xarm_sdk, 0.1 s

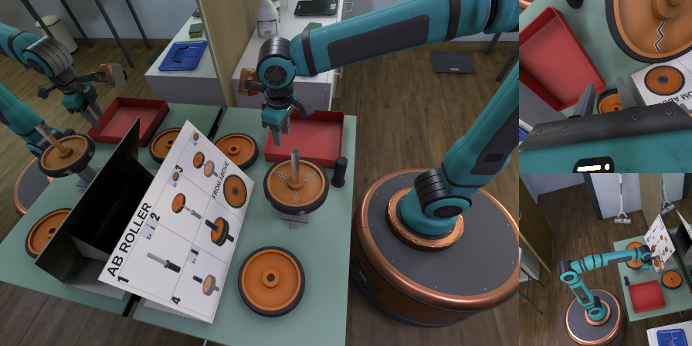R 562 131 177, 1 -1 -100, 16 99 0, 38. Camera 368 645 734, 30 -53 -79, -93 -35 -12
arm.set_servo_cartesian([562.0, 131.2, 177.4, -179.8, 0.5, 170.7])
arm.set_gripper_position(293)

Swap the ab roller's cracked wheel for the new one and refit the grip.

arm.set_servo_cartesian([509.4, 163.3, 189.5, -179.8, -0.1, 177.2])
